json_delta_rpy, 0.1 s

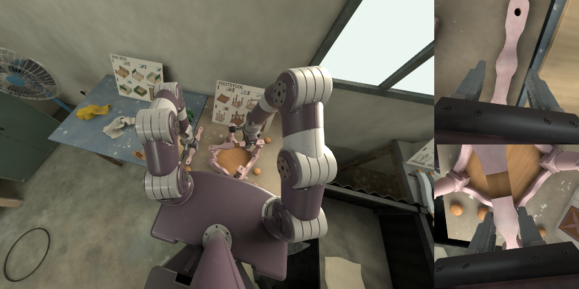R 388 -40 982, 0 0 -100, 93 38 0, 37. L 353 286 810, 0 0 -100, 0 100 0, 64. Base. Camera 4 18 1675, 44 12 -89, 26 -97 0

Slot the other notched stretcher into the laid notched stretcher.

{"right": {"grip": 0.00}, "left": {"position": {"x": 0.3, "y": -0.7, "z": -9.1}}}
